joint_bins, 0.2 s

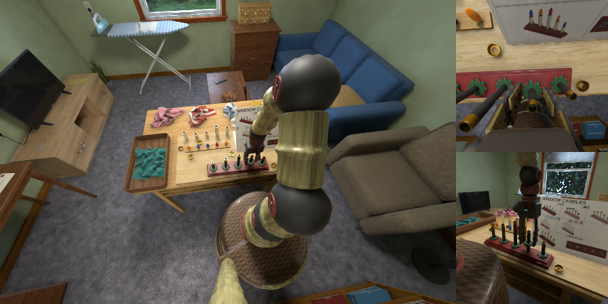R joints 27 0 41 117 0 23 -7, 365 -167 102, -1 0 -100, -34 -94 0, 51. Torso joints 249. Camera 37 159 926, 46 -23 -85, -45 -89 0

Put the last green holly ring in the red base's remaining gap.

128 137 134 124 128 117 128 80 128
